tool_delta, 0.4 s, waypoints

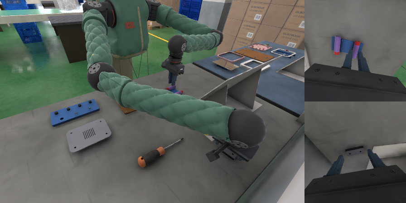R 286 438 270, 32 90 29, -67 0 74, 73. L 124 421 680, 0 100 0, -55 0 83, 17. Camera 473, 2 64 77, 100 -3 0

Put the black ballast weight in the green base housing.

R498499523 L500500500
